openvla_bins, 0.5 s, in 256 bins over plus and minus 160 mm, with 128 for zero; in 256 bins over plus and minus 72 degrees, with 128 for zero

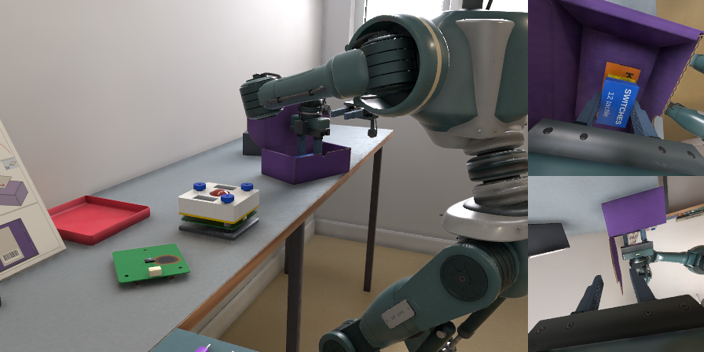R 241 -192 1544, -78 23 -58, 63 22 -75, 47. L 127 -47 1389, 0 96 26, 64 20 -74, 49. Base. Camera 372, 2 -96 -27

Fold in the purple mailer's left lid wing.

128 128 128 128 128 128 109 128 128 128 128 128 128 142 128 128 128
